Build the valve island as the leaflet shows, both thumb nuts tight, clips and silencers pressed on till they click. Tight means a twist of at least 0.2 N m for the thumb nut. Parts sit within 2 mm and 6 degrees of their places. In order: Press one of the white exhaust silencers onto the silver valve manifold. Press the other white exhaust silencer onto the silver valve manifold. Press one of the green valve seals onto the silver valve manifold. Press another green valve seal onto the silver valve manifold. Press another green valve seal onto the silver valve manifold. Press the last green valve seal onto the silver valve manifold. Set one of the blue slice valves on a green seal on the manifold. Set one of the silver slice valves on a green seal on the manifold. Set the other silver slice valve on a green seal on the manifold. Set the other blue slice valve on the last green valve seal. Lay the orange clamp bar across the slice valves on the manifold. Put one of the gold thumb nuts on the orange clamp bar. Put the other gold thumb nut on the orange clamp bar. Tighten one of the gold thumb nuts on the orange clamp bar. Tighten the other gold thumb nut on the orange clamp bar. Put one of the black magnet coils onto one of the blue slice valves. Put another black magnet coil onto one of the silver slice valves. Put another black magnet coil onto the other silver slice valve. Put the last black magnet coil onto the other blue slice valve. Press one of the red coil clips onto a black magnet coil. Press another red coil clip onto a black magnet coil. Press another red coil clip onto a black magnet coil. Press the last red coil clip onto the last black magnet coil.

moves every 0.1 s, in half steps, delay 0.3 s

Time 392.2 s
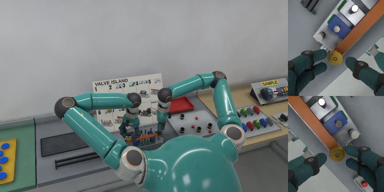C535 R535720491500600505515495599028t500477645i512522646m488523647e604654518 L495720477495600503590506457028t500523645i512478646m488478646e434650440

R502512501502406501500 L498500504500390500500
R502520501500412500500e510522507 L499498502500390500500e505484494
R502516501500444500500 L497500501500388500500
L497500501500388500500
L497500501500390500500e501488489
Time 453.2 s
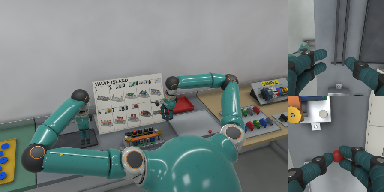C535 R542715511499600505464495593007t500488645i512512646m488513646e617657518 L443707457500600500465500594028t500523645i512478647m488477647e421661386

R407490441
R424514451
R455532473
R482536491
R498522499
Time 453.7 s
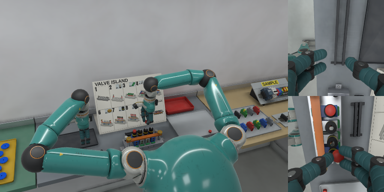C535 R514708493499600506464494593007t500488645i512512646m488513646e586650514 L443707457500600500465500594028t500523645i512478647m488477647e421661386

hold
R500500500
hold
R500502500
R502504501
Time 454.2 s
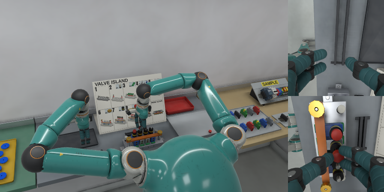C535 R508714489499600506464494593007t500488645i512512646m488513646e579654513 L443707457500600500465500594028t500523645i512478647m488477647e421661386

R500508500502500501500
R500510500
R500512500
R500512500
R500514500
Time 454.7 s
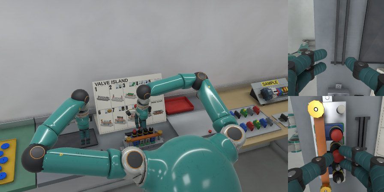C535 R508715489498600507464493593007t500488645i512512646m488513646e579654513 L443707457500600500465500594028t500523645i512478647m488477647e421661386

R500514500
R500514500
hold
hold
R500502500
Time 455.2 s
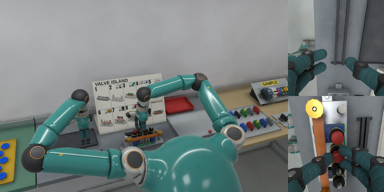C535 R508718489498600507464493593007t500488645i512512646m488512646e579656513 L443707457500600500465500594028t500523645i512478647m488477647e421661386

R500496500
R500496500
hold
hold
hold
Rt500508497i500494498m500493498
